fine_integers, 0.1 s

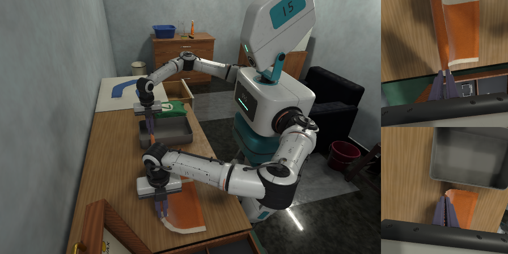R 549 -165 937, -1 0 -100, -100 -5 1, 3. L 526 303 937, 0 0 -100, -100 -5 0, 8. Base. Camera 522 726 1592, -16 -80 -58, -98 18 2
54868,-16509,93744,22702,-21561,-115,312,52613,30309,93706,-22765,21643,70,774,0,0,0

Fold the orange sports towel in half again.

56726,-16397,92500,22738,-21591,-32,135,54412,30406,92463,-22733,21599,9,528,-8,-1,-1
